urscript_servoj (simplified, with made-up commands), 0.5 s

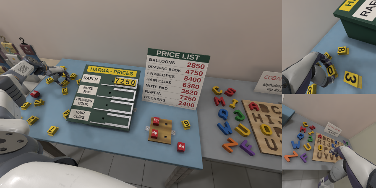R joints 87 89 -92 126 -123 62 -124, 470 -391 208, 0 0 -100, 98 -18 0, 96, tips 15 -12 123, 21 106 124, 4 106 125, -13 107 122, -28 104 102. L joints 42 65 -49 26 120 -49 -64, 491 738 23, 0 0 -100, -100 2 0, 32, tips 15 -23 124, 24 -70 126, 6 -70 125, -10 -40 66, -21 -39 60. Torso joints 750. Base. Head 25 49. Camera 121 32 637, 59 27 -76, 42 -91 0
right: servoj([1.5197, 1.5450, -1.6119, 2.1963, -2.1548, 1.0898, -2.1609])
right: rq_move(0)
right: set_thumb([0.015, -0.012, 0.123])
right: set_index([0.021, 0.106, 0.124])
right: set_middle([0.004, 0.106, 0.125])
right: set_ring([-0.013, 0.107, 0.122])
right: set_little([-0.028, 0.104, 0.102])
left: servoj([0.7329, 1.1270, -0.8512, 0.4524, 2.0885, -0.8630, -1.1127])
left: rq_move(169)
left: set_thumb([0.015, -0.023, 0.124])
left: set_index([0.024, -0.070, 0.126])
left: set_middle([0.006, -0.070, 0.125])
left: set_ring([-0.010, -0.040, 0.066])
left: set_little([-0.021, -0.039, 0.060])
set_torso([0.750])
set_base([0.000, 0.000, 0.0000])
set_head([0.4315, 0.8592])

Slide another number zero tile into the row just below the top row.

right: servoj([1.5187, 1.5457, -1.6127, 2.1950, -2.1551, 1.0873, -2.1617])
left: servoj([0.7338, 1.2721, -0.8941, 0.7236, 2.0277, -0.8361, -0.8905])
left: rq_move(218)
left: set_thumb([0.017, -0.051, 0.116])
left: set_index([0.022, -0.055, 0.121])
left: set_middle([0.006, -0.056, 0.120])
left: set_ring([-0.010, -0.040, 0.061])
left: set_little([-0.020, -0.040, 0.055])
set_base([0.000, 0.000, -0.0001])
set_head([0.4296, 0.8595])
